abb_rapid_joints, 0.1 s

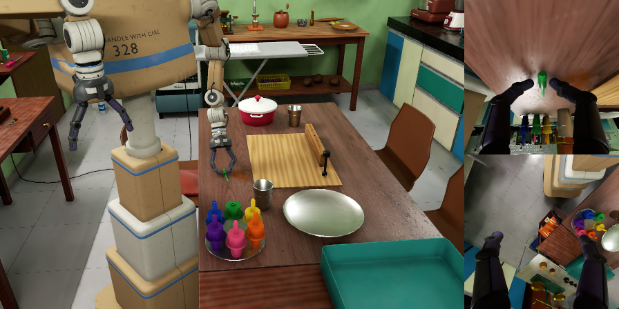R joints 116 43 -101 128 -83 19 84, 309 -268 463, 0 0 -100, 0 100 0, 126, tips 0 -74 146, 0 74 147. L joints -35 38 -43 76 13 2 -68, 68 319 15, 44 -25 -86, 50 87 0, 25, tips 0 21 145, 0 -21 146. Torso joints 717. Base. Camera 1178 -628 882, -65 59 -48, 68 74 -2
T_ROB_R: MoveAbsJ [116.1,42.9,-101.5,127.9,-83.5,18.9,84.2], vmax, fine, tool0;
T_ROB_R: g_MoveTo 126.1;
T_ROB_R: Set_thumb [0.0,-74.4,146.1];
T_ROB_R: Set_index [0.0,73.6,146.7];
T_ROB_L: MoveAbsJ [-34.6,38.4,-42.9,75.6,13.0,2.3,-67.9], vmax, fine, tool0;
T_ROB_L: g_MoveTo 25.5;
T_ROB_L: Set_thumb [0.0,21.4,145.3];
T_ROB_L: Set_index [0.0,-20.7,146.0];
Set_torso [717.2];
Set_base [0.0,0.0,0.0];

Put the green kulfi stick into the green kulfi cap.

T_ROB_R: MoveAbsJ [116.1,42.9,-101.5,127.8,-83.5,19.0,84.1], vmax, fine, tool0;
T_ROB_L: MoveAbsJ [-34.0,38.0,-43.0,74.8,12.6,2.2,-67.9], vmax, fine, tool0;
T_ROB_L: g_MoveTo 22.0;
T_ROB_L: Set_thumb [0.0,18.4,146.2];
T_ROB_L: Set_index [0.0,-16.7,147.0];
